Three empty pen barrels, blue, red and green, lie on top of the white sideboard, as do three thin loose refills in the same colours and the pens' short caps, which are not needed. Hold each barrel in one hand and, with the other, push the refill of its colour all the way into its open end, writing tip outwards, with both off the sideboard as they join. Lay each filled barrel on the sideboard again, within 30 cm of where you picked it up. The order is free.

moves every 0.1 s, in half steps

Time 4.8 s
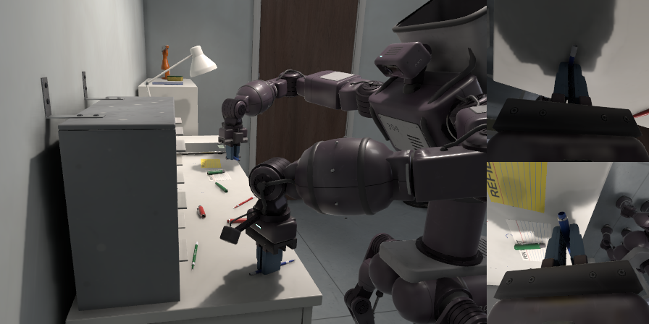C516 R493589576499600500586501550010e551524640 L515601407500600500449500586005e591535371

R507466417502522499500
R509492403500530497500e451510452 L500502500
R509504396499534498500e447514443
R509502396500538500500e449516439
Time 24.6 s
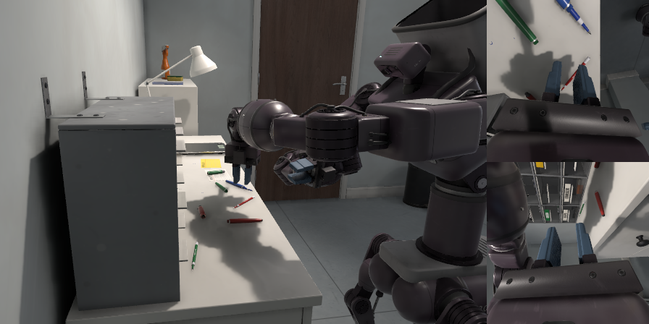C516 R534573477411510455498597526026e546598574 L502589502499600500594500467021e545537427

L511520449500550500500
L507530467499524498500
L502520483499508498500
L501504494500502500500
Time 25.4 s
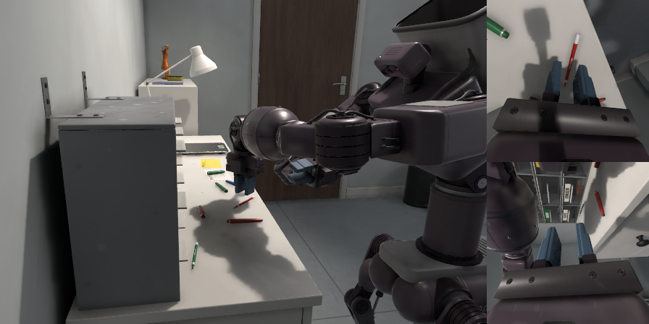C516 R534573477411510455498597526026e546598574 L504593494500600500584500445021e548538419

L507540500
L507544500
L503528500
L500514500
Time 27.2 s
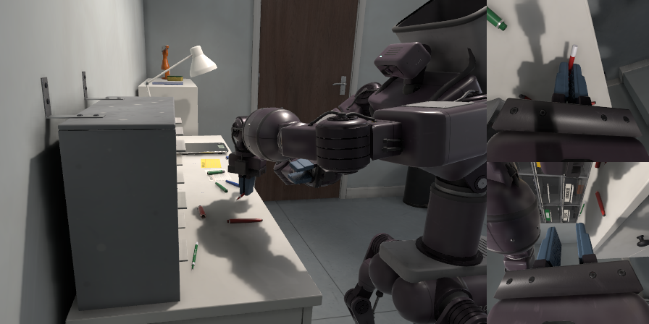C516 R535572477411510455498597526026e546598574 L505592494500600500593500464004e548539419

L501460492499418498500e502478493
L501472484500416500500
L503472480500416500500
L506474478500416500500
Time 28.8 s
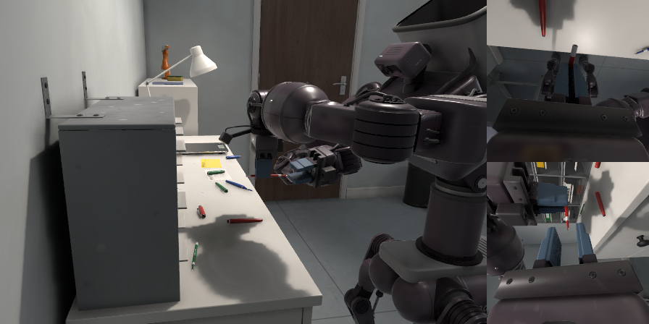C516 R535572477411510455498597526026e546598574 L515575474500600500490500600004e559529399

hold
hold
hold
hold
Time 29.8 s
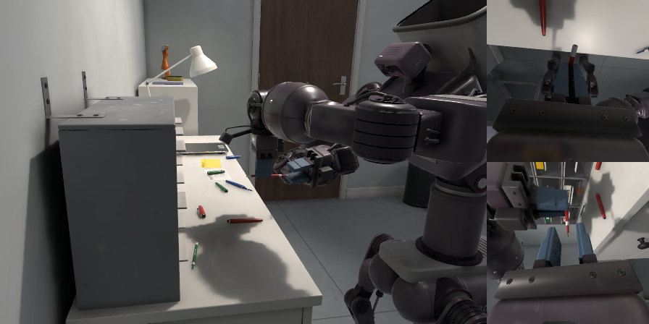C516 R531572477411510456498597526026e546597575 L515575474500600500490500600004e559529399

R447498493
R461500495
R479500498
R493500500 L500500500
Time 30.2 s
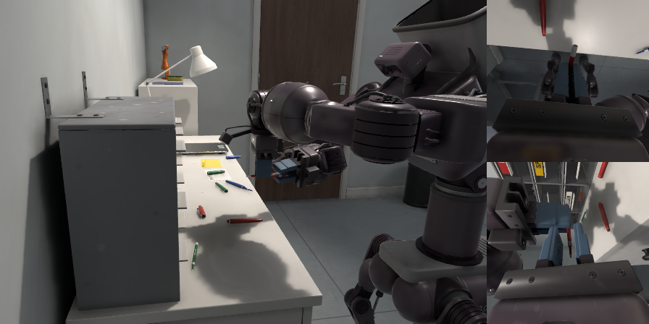C516 R524572476411510455498597526021e544595576 L515575474500600500490500600004e559529399

hold
R500500500500500500479
R500500500
hold
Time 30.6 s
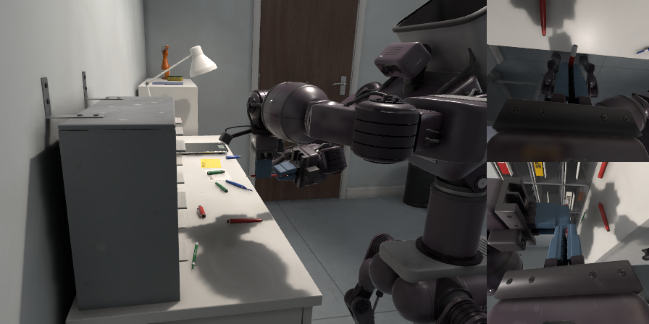C516 R524572476411510455498597526005e544595577 L515575474501600500491500600004e559529399

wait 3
L500500500501500502512
hold
L500500500500500500500
hold
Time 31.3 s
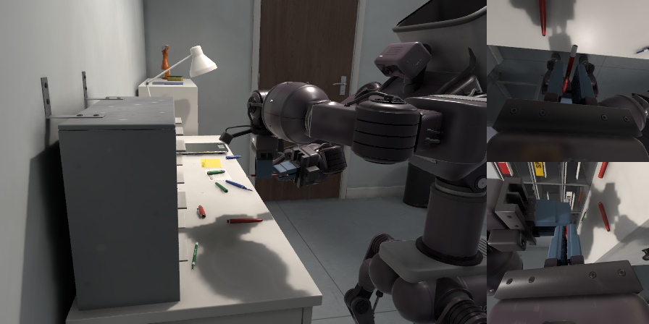C516 R524572476411510455498597526005e544595576 L515575474500600500491500600016e559529399

hold
hold
L492488496
L479468488
R521500502 L472460476500518500504
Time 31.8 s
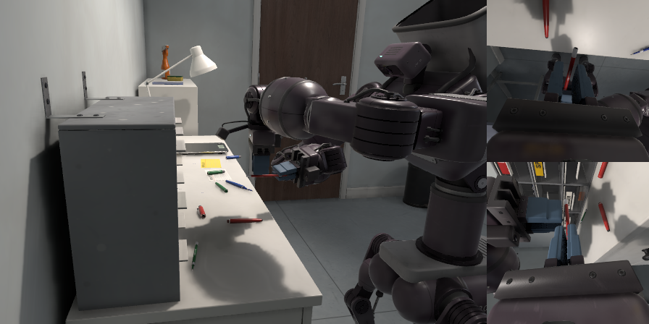C516 R524572476411510456498597526005e544595576 L512570472500600500492500600016e559527399

R559500505e510514487 L477470462500548500500
R565500506 L486486455500572500505
R534500502 L491496459500584500500
L495502466500590500500e516500481
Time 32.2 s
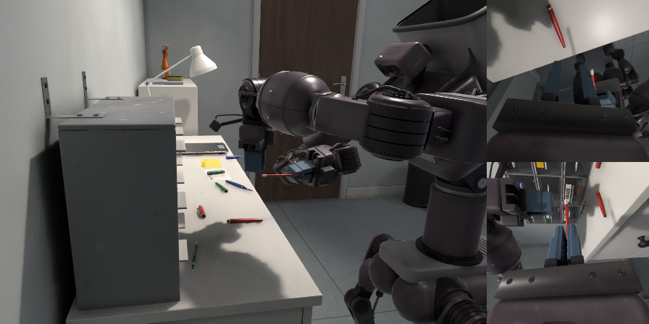C516 R534572477411510455498597526005e546598574 L509568464500600500545500590021e561526395

L495508474500592500500e514500485
R500500500 L496514478500592500503e509504488
L494520482500592500500e507510492
L492524489500592500500e502512496
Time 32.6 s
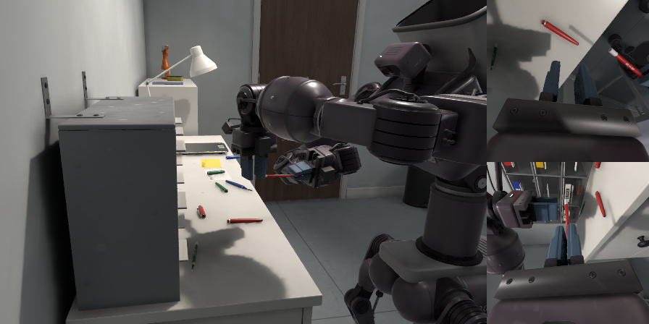C516 R534572477411510455498597526005e546598574 L508570460500600500587500549024e564527393

L492522493500592500500e500512500
L493524498500592500500e498514501
L493524500500592500500e497512502
L494526502500592500500e495512504
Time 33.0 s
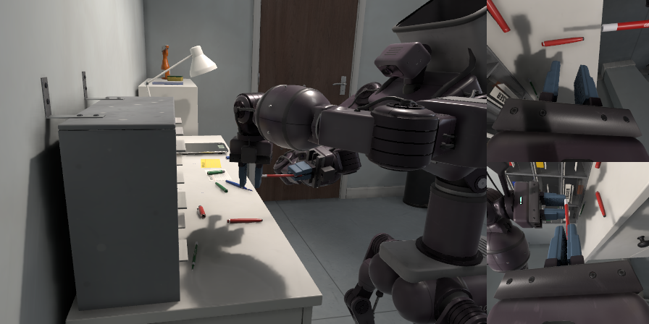C516 R534572477411510455498597526005e546598574 L506576459500600500597500474024e563530393

L492528503500592500500e496514505
L492528503500592500500e496514505
L494528505500592500500e495512506
L492532506500592500500e495514506
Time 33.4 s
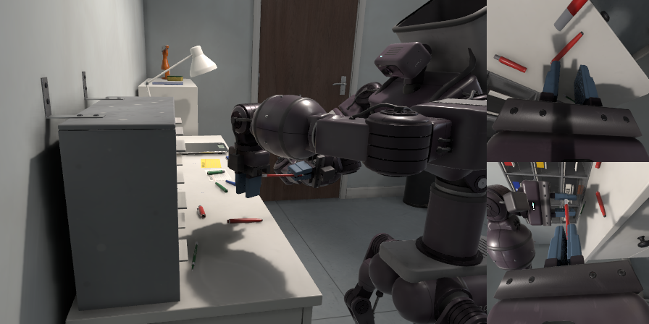C516 R534572477411510455498597526005e546598574 L505582460500600500558500419024e562533394

L491536504500592500500e495516506
L490540503502576499500
L488548501502546499500
L491540502500522500500
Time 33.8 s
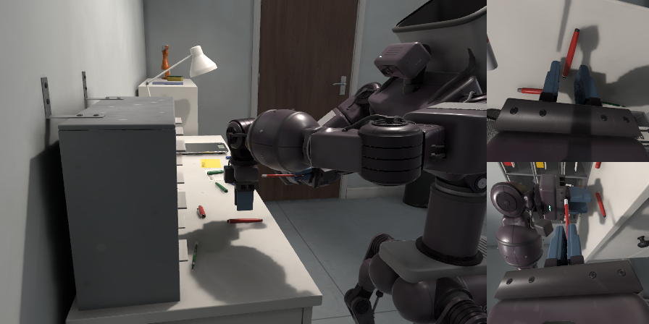C516 R534572477411510455498597526005e546598574 L502592460501600500515500401024e561537396

L496520501
hold
hold
hold
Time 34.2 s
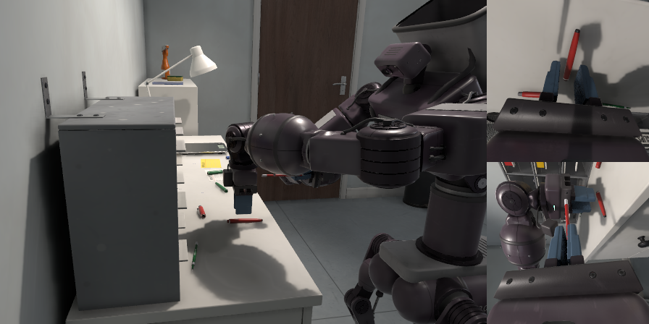C516 R534572477411510455498597526005e546598574 L502593460500600500513500401024e561538397

hold
L500518497
L501536494
L502540496
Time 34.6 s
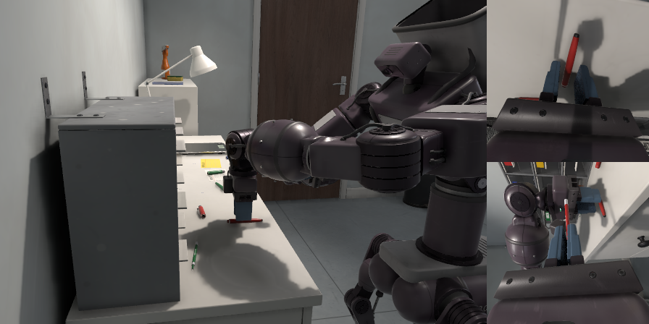C516 R534572477411510455498597526005e546598574 L502598460500600500514500401024e561540397

L502528499
L500512500
hold
hold
L500502500500500500475
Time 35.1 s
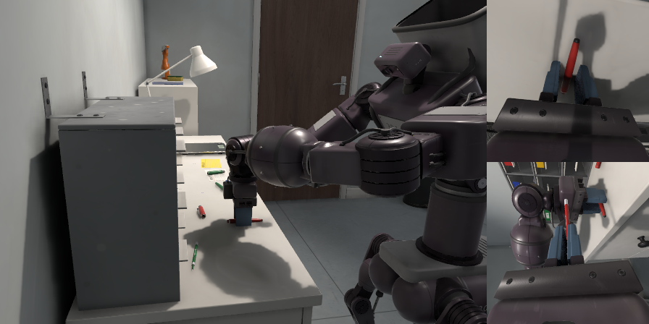C516 R534572477411510455498597526005e546598574 L502600460500600500514500401024e561542397

hold
hold
hold
hold
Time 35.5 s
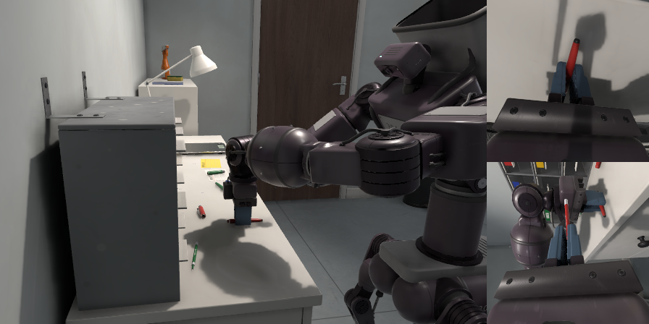C516 R534572477411510455498597526005e546598574 L502600460500600500514500401010e561542397

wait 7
L500474500
L500448500500498500500
L492426506500492500500e494460502
L488426511500480500500e490460510
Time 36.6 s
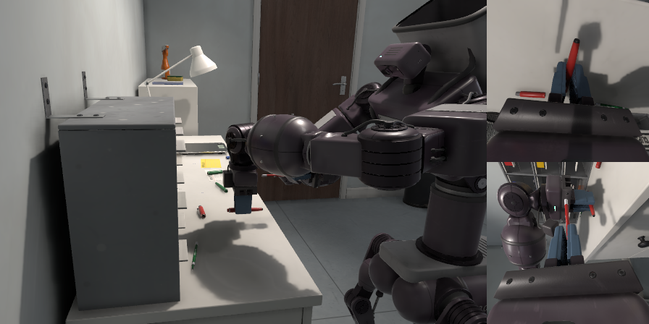C516 R534572477411510455498597526005e546598574 L502593460500600500515500401010e561538396

L486450511500452500500e490474513
L490476510500426500500
L490490507500414500500
L490492507500412500500
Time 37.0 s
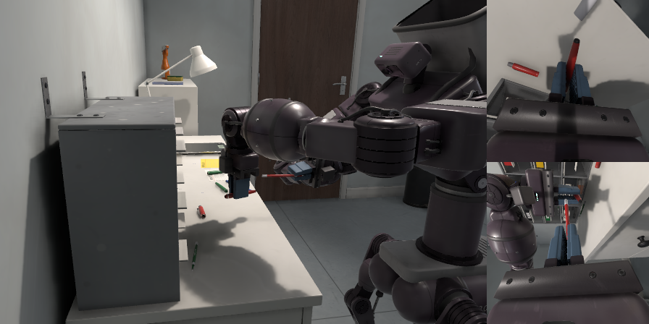C516 R534573477411510455498597526005e546598574 L499584462500600500560500420010e559535399

L493492508500412500500
L493492508500412500500e493494508
L492494506500412500500e493492508
L492494506500412500500e495496506
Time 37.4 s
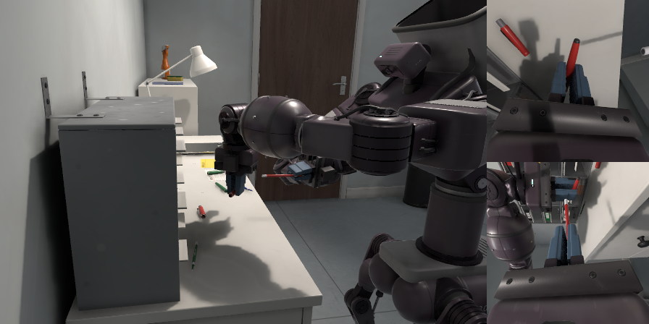C516 R534572477411510455498597526005e546598574 L497582464500600500596500473010e558534400

L494494505500412500500e496500508
L492494506500412500500e496500508
L493494508500412500500e494500509
L493496508500412500500e493500508
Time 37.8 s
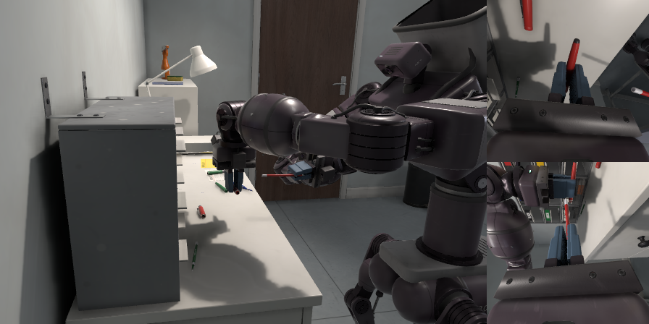C516 R534572477411510455498597526005e546598574 L496581465500600500595500530010e557534402

L492494506500410500500e495498506
L492494506500410500500e496498508
L492492506500412500500e494498509
R493500500 L492494506500412500500e494500509
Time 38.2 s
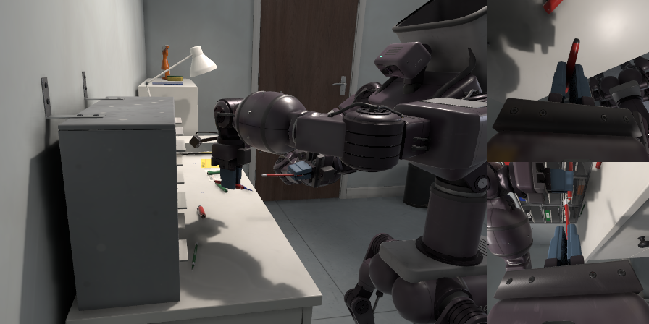C516 R534572477411510455498597526005e546597574 L494579466499600500549500587010e555533404

R459502496 L489496508500412500500e493500510
R428500494 L488490511500418500500e491496514
R439498496 L487482520500442500500
R468498497 L487478525500472500500
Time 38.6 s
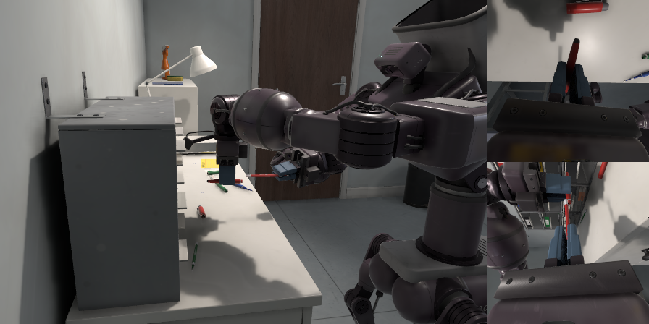C516 R524572476411510456498597526005e543594577 L492578468499600500498500600010e553533407

R489500498 L492486519500490500500
hold
hold
hold
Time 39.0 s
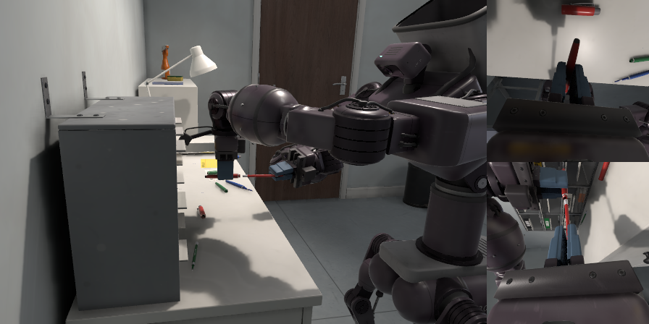C516 R521572476411510455498597526005e543594577 L490575471499600500490500600010e552532409

hold
hold
R498500497
R495498496
R492498496
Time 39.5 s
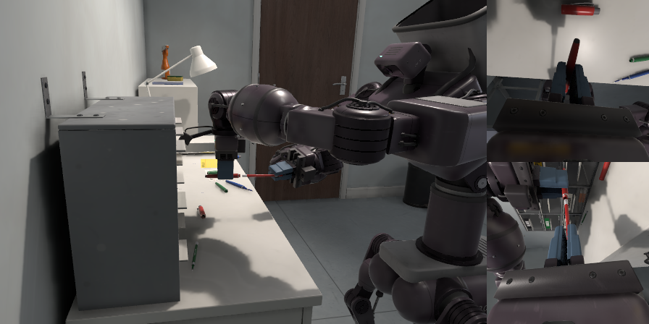C516 R521572475411510455498597526005e542594577 L490575471499600500491500600010e552532409

R492500499
R490500500
R490500500
hold
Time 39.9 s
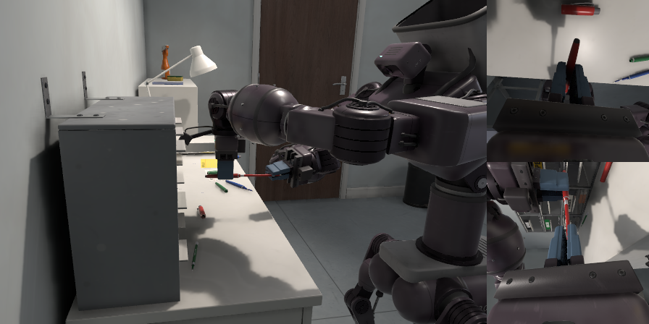C516 R519572475411510455498597526005e542593577 L491575471499600500491500600010e552532409

R497500500
hold
hold
R482500499
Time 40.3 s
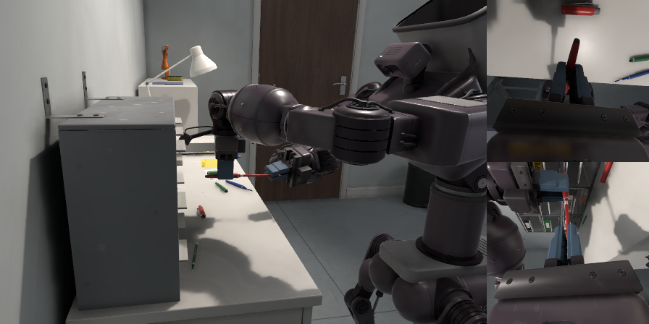C516 R518572475411510455498597526005e542593577 L491575471499600500491500600010e552532409

R462500496
R446500495
R441500495e483478508
R449498496
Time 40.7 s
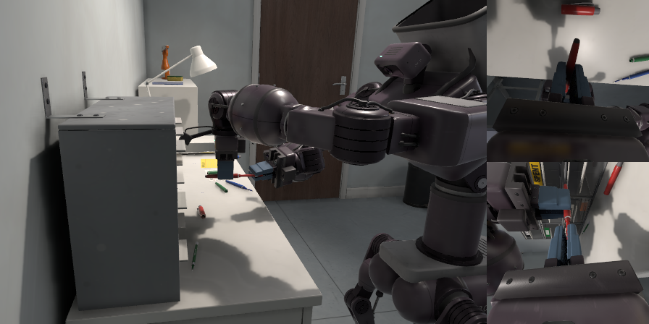C516 R508572474411510455498597526005e540590578 L491575471499600500491500600010e552532409

R462498496
R475500497
R482500499
R490500500
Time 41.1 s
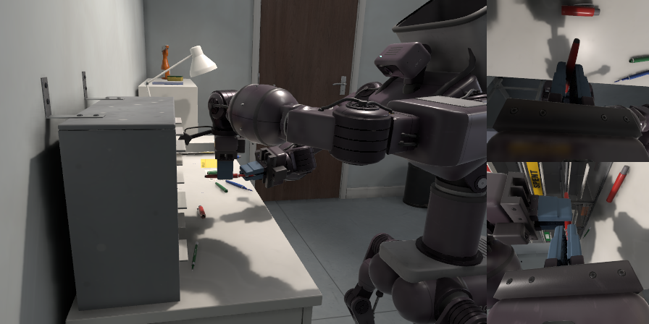C516 R502572473411510455498597526005e538588578 L490575471499600500490500600010e552532409

hold
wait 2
R496500501500502500511
hold
hold
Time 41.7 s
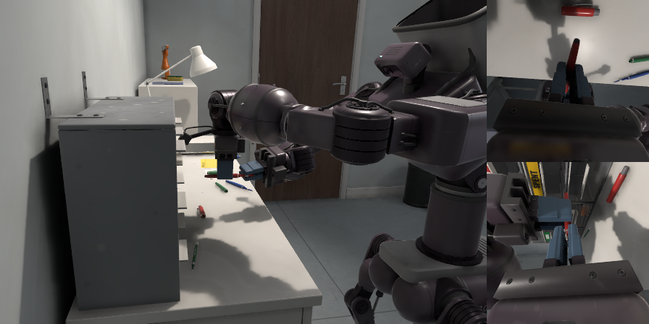C516 R502572473411510455498597526014e538588578 L490575471499600500491500600010e552532409

hold
hold
R500500500
R524500502500500500508
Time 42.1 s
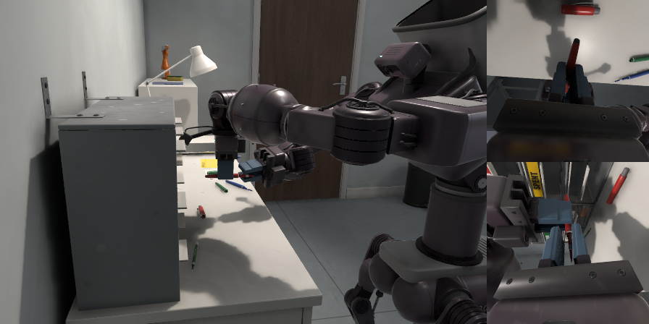C516 R502572474411510456498597526022e538588578 L491575471499600500491500600010e552532409

R565502506
R594502509500500500503e519526496 L494506499
R603502510e520528490 L483514498500502500500
R601502511 L492530499500514500500
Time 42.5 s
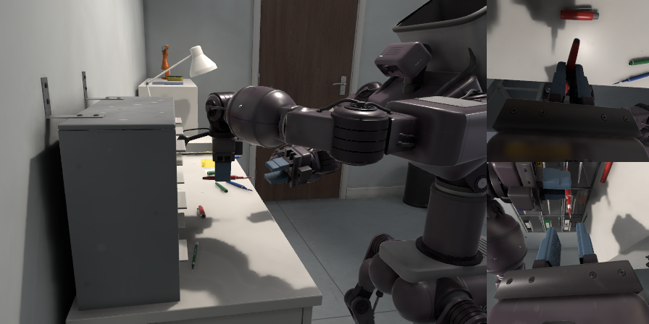C516 R521572476411510455498597526027e542593577 L488577471499600500492500600010e552533410

R602504513500500500500 L520548500500536500500
R580502510 L540554500500552500500
R539500505 L543554500500556500500
L535558503500550500500e512522483
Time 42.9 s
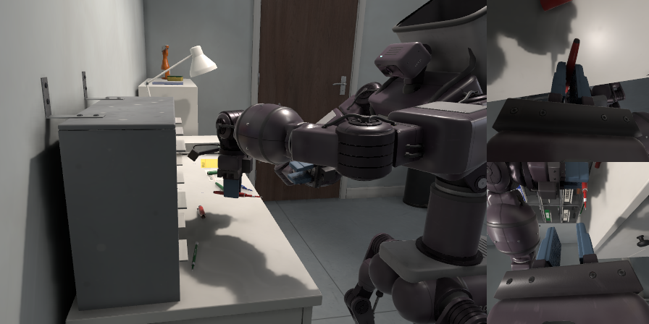C516 R534572477411510455498597526027e547598574 L495587471499600500524500597010e554539407

R500502500 L526564501499536498500e508524491
L516556501499520498500e505524496
L507544502500508500500e503522500
L500526500e501512502
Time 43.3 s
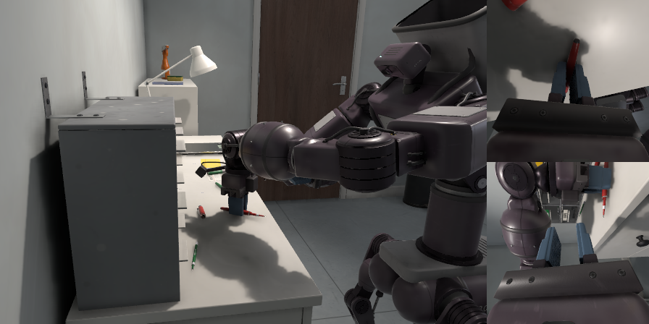C516 R534573477411510455498597526027e547599574 L499600472500600500542500591010e555544406

L500510500
hold
L500502500
hold
L499500498500500500511
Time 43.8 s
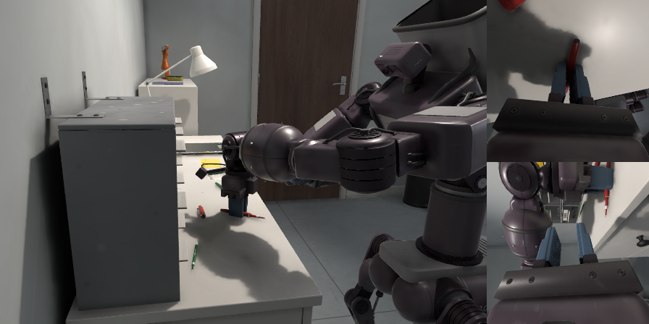C516 R534573477411510455498597526027e547598574 L499600472500600500542500591010e555544406

hold
hold
hold
hold
hold
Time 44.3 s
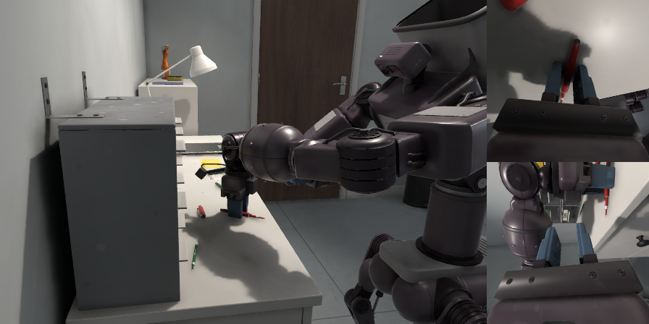C516 R534573477411510455498597526027e547598574 L499600472500600500542500591021e555544406

L500486497
L500462490
L497448467500500500509
L494456432
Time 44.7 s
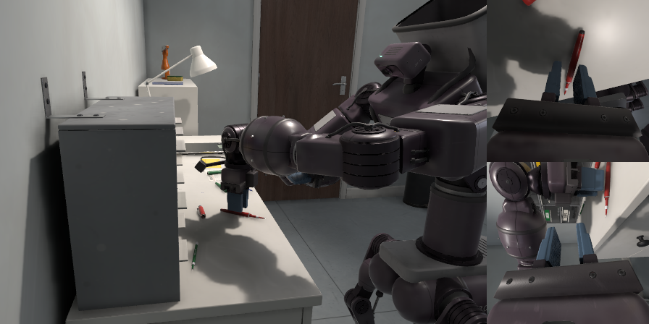C516 R534572477411510455498597526027e547598574 L499594468500600500542500591021e556541403

L490474404502506499535
L489488393502516499500e537482447
L491494402500534500536e533482455
L491498419500556500500e527488467
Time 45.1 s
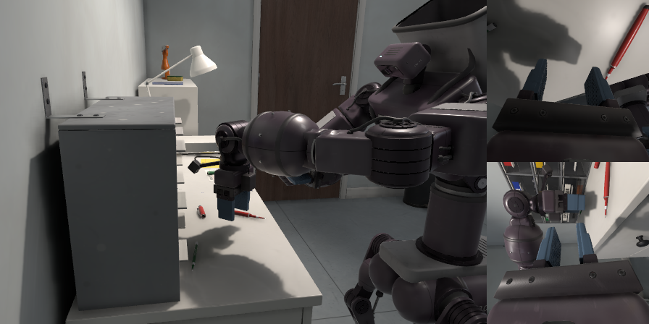C516 R534573477411510455498597526027e547599574 L497590447500600500553500585065e564537392

L492500433500570500521
L494500439500574500500
L495502436500574500508
L494504432500574500500
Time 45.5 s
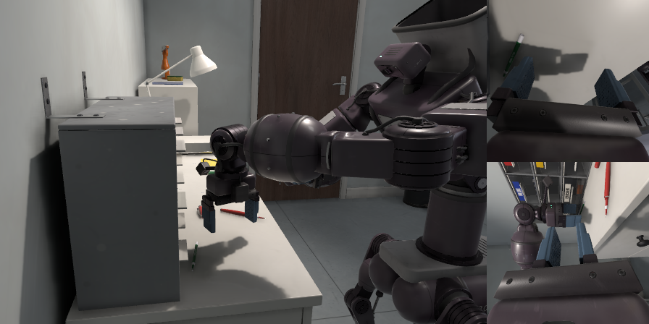C516 R534573477411510455498597526027e547599574 L495590433500600500589500546094e569536387

L491510432500560500500
L491518434500534500500e515498486
L494520452498512501500
L496510478
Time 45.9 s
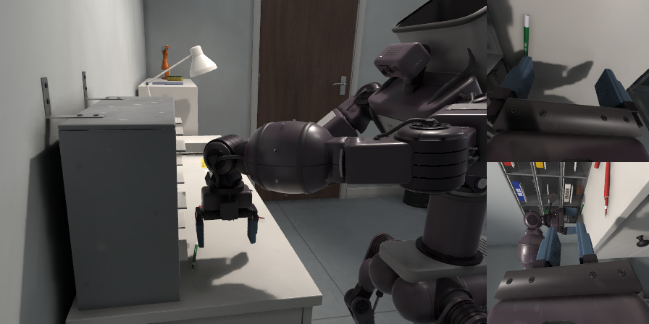C516 R534573477411510455498597526027e547599574 L493593420500600500598500518094e572536384

hold
L498498501500500500500
hold
L500500500
L492504499
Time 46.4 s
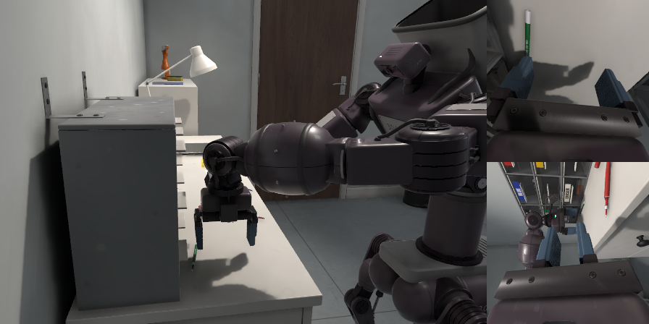C516 R534573477411510455498597526027e547599574 L493593419500600500598500518094e572536384

L477512492
L470518490
L474520492
L485518496
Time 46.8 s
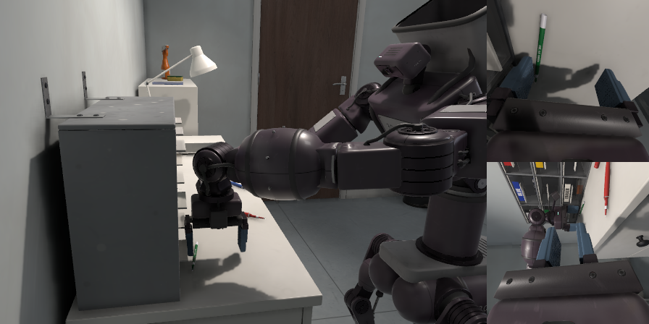C516 R534573477411510455498597526027e547599574 L488596418500600500598500518094e569539388

L494516499
L497516500
L497514500
L500508500500500500478
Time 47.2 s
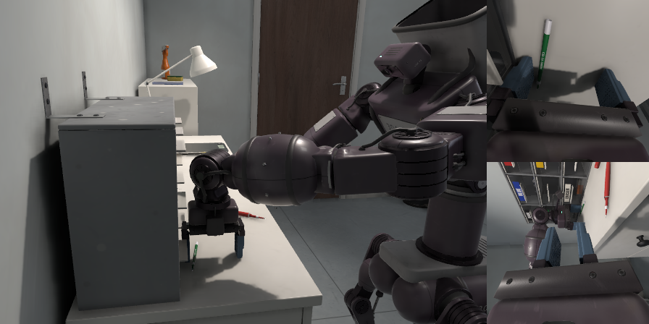C516 R534573477411510455498597526027e547599574 L487600418500600500598500518094e568541389

L504502499
L508500501500500500460
L514500502500500500460
L518500504500500500460
